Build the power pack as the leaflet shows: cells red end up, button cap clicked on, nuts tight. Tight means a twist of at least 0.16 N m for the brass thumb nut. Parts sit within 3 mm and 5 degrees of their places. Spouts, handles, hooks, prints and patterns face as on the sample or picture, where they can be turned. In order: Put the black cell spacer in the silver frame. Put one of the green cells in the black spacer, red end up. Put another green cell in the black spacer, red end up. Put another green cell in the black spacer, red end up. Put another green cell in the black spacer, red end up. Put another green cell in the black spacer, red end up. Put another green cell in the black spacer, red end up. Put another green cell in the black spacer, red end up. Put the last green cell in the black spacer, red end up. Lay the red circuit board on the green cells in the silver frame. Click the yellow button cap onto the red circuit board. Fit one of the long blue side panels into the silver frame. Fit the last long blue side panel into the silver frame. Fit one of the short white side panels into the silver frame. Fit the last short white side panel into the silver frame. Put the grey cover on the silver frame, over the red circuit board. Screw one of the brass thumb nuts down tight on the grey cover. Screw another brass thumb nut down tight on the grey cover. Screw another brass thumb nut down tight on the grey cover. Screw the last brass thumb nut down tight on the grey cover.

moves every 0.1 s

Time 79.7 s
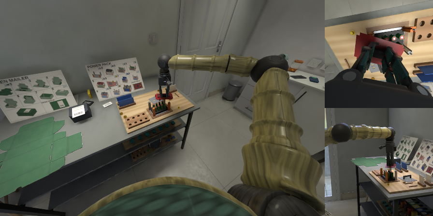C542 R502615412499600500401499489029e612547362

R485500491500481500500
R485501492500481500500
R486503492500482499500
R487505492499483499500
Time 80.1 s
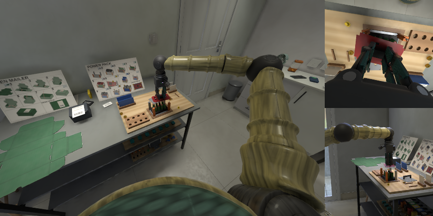C542 R496616409500600500408500462029e608547364

R489507493499486500500
R492509495500490500500
R497509497
R499506499
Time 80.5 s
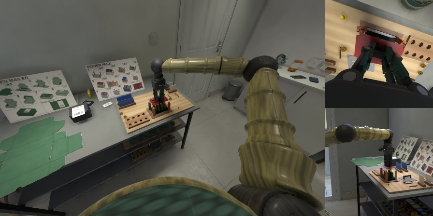C542 R494620407500600500413500451029e605549366

R500503500
R499501500
hold
R500500500
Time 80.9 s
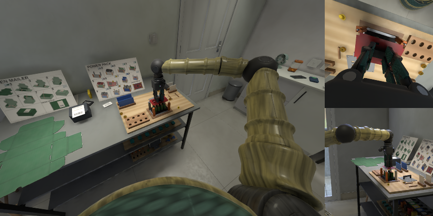C542 R493620407500600500413500451029e605549366

hold
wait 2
R499499499
R500500499
R500503499
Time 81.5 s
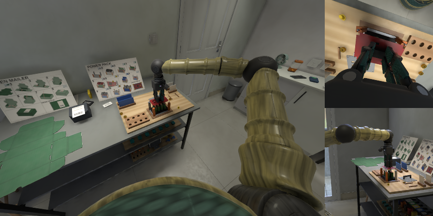C542 R494621407500600500413500451029e605549366

R500505499499499501500
R500506499
R501506500
R500506500
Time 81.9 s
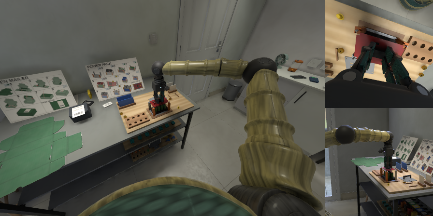C542 R494624407499600499413498450029e606551366

R499505499
R499504499
R500502500
R500502500
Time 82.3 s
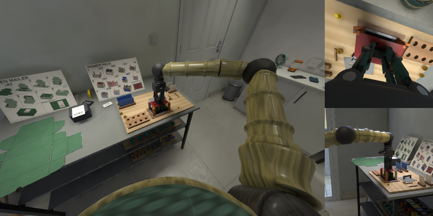C542 R494625407499600499413498450029e606551366

hold
hold
hold
hold
hold
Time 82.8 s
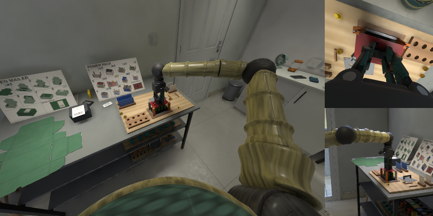C542 R494625407499600499413498450029e606551366

R500503500
R500506500e500506501
R500508500e500506501
R500507500e499504501
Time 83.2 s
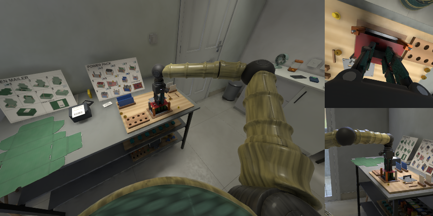C543 R494628407499600499413498450029e606553366

Re501502500
R499500499
hold
hold
R500500500500501500510
